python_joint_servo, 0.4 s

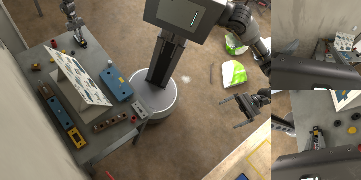R joints 74 99 -134 99 -16 24 -153, 219 -553 59, 26 48 -84, 88 -48 0, 15. L joints -16 50 39 124 -53 13 -113, 455 400 351, 74 -64 -18, -65 -76 5, 110. Torso joints 886. Base. Camera 966 78 1231, -43 -11 -90, -42 90 9
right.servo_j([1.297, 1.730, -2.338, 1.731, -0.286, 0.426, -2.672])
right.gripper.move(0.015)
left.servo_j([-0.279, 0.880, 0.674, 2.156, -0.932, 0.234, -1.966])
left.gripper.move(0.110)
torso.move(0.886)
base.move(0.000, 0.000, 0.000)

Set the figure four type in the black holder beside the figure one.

right.servo_j([1.195, 1.681, -2.322, 1.706, -0.181, 0.431, -2.640])
right.gripper.move(0.000)
left.servo_j([-0.279, 0.880, 0.675, 2.158, -0.932, 0.233, -1.965])
